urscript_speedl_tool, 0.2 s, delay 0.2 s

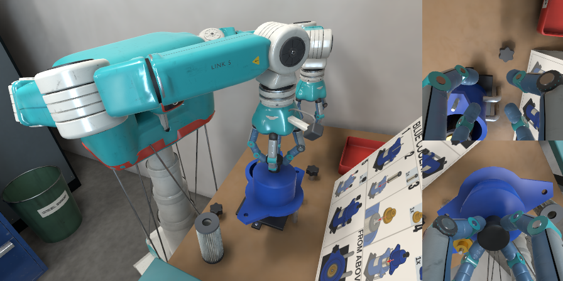R 90 314 395, 0 100 1, -95 0 33, 27, tips 0 -19 123, 20 0 122, 0 21 123, -20 0 123. L 239 381 647, 0 100 1, 94 0 33, 44, tips 0 29 123, 29 0 123, 0 -29 123, -28 0 123. Base. Camera 596, -6 54 84, 99 12 0

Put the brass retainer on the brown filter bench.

speedl(in_tool([0.037, -0.015, 0.227, 0.00, 0.00, 0.19]), a=5) # right
rq_move(230) # right
set_thumb([0.000, 0.000, 0.000]) # right
set_index([0.000, 0.000, 0.000]) # right
set_middle([0.000, 0.000, 0.000]) # right
set_ring([0.000, 0.000, 0.000]) # right
speedl(in_tool([-0.013, -0.029, -0.064, 0.00, 0.00, 0.00]), a=5) # left
rq_move(165) # left
set_thumb([0.000, 0.000, 0.000]) # left
set_index([0.000, 0.000, 0.000]) # left
set_middle([0.000, 0.000, 0.000]) # left
set_ring([0.000, 0.000, 0.000]) # left
set_base([0.000, 0.000, 0.00])
